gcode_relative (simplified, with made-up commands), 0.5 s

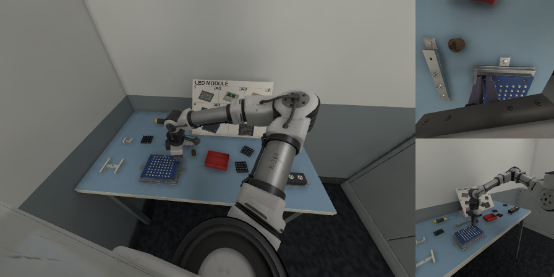R 576 274 42, -2 11 -99, -89 -45 -3, 8. Base. Camera 246 24 580, 66 20 -72, 29 -96 0

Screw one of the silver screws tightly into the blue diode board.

G91 G1 X-0.1 Y0.0 Z0.0 A0.0 B-1.4 C9.5 S23.0
